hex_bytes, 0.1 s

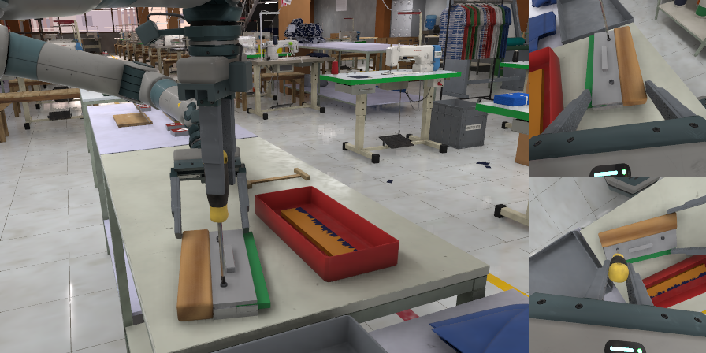R -64 202 602, 0 100 0, 26 0 96, 31. L -104 352 780, 11 64 -76, -99 0 -14, 111. Base. Camera 389, -1 31 95, 100 2 0

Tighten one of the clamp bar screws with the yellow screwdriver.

8047F1800801800AC5FFF8008008008008008002A6800800800
